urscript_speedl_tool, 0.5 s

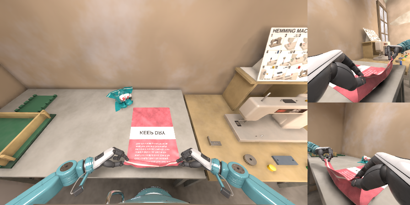R 125 558 141, -78 63 -5, -43 -47 77, 0, tips 15 40 125, 16 52 126, 7 45 63. L -138 557 144, 78 62 -5, -44 48 -76, 0, tips 15 -40 123, 16 -55 125, 7 -44 66. Base. Head 0 46. Camera 610, 0 72 70, 100 0 0

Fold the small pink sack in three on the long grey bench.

speedl(in_tool([-0.035, 0.176, -0.064, 0.11, -0.16, 0.32]), a=5) # right
rq_move(255) # right
set_thumb([0.000, 0.000, 0.000]) # right
set_index([0.000, 0.000, 0.000]) # right
set_middle([0.000, 0.000, 0.000]) # right
speedl(in_tool([-0.043, -0.167, -0.075, -0.11, -0.15, -0.34]), a=5) # left
rq_move(255) # left
set_thumb([0.002, -0.012, -0.004]) # left
set_index([0.004, 0.013, -0.004]) # left
set_middle([0.000, -0.001, -0.004]) # left
set_base([0.000, 0.000, 0.000])
set_head([0.00, 0.00])
